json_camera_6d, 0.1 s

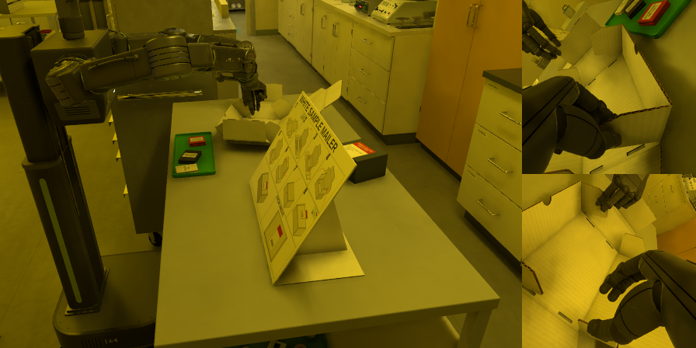R -22 -210 1393, 15 91 38, 23 -41 88, 30, tips 13 18 105, 20 61 105, 6 60 105, -8 34 56, -18 33 50. L -51 -270 1630, 10 92 39, 1 -39 92, 0, tips 11 -34 104, 20 -41 105, 5 -44 105, -9 -36 47, -18 -35 42. Base. Camera 621, -2 -87 -49
{"right": {"position": [-0.022, -0.210, 1.393], "rotation": [-0.961, 0.045, 0.275, 0.233, -0.408, 0.883], "gripper": 0.030, "thumb": [0.013, 0.018, 0.105], "index": [0.020, 0.061, 0.105], "middle": [0.006, 0.060, 0.105], "ring": [-0.008, 0.034, 0.056], "little": [-0.018, 0.033, 0.050]}, "left": {"position": [-0.051, -0.270, 1.630], "rotation": [-0.995, 0.088, 0.045, 0.007, -0.392, 0.920], "gripper": 0.000, "thumb": [0.011, -0.034, 0.104], "index": [0.020, -0.041, 0.105], "middle": [0.005, -0.044, 0.105], "ring": [-0.009, -0.036, 0.047], "little": [-0.018, -0.035, 0.042]}, "base": [0.000, 0.000, 0.000]}

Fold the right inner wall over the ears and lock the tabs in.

{"right": {"position": [0.024, -0.204, 1.383], "rotation": [-0.935, 0.130, 0.330, 0.260, -0.382, 0.887], "gripper": 0.030, "thumb": [0.013, 0.018, 0.105], "index": [0.020, 0.061, 0.105], "middle": [0.006, 0.060, 0.105], "ring": [-0.008, 0.034, 0.056], "little": [-0.018, 0.033, 0.050]}, "left": {"position": [-0.053, -0.267, 1.633], "rotation": [-0.996, 0.084, 0.044, 0.008, -0.394, 0.919], "gripper": 0.000, "thumb": [0.022, -0.072, 0.077], "index": [0.013, -0.020, 0.093], "middle": [0.003, -0.025, 0.092], "ring": [-0.009, -0.036, 0.046], "little": [-0.018, -0.035, 0.042]}, "base": [0.000, 0.000, 0.000]}
